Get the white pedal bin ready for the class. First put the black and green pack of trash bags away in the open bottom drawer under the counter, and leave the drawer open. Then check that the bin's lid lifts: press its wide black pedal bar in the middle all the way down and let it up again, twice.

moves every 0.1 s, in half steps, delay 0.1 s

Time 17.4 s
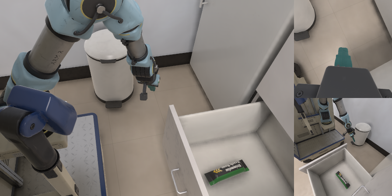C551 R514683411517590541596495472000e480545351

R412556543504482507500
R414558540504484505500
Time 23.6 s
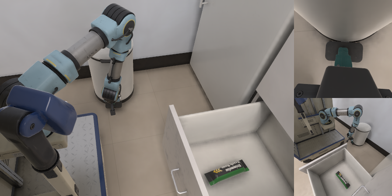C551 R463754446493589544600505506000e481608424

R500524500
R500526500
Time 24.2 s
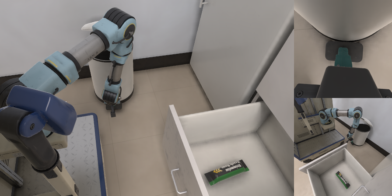C551 R463758446493589544600505506000e482613425

R500526500
R500524500
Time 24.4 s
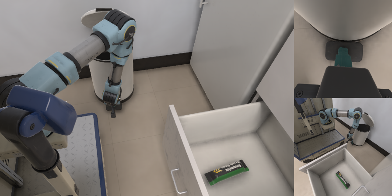C551 R463760446493589544600505506000e482614425

hold
hold
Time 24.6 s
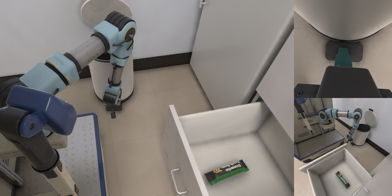C551 R463761446493589545600505506000e482616425

hold
R499504498
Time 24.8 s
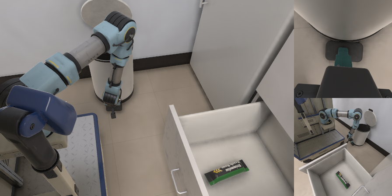C551 R463761446493589545600505506000e482616425

R499492498
R499480498
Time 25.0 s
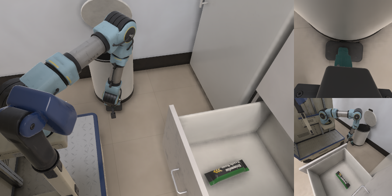C551 R463761446493589544600505506000e482615425

R500472500
R500472500
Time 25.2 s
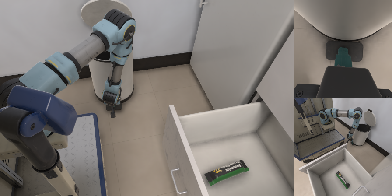C551 R463759446493590544600505506000e482614425

R500472500
R500464500
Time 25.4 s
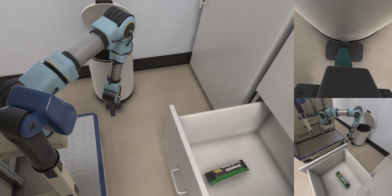C551 R463756446493590544600505506000e481611425

R499452498500500500540
R500436494500500500540
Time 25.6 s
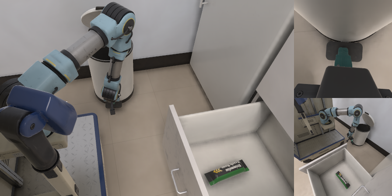C551 R463752446493590544600505506000e481607424

R501422489500500500540
R502412485500498500540
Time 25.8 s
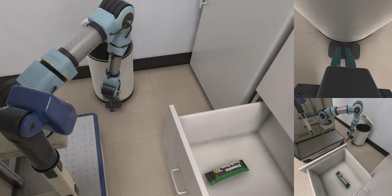C551 R463744445493590544600505506014e480600423

R501410481500498500540
R500416479500500500540
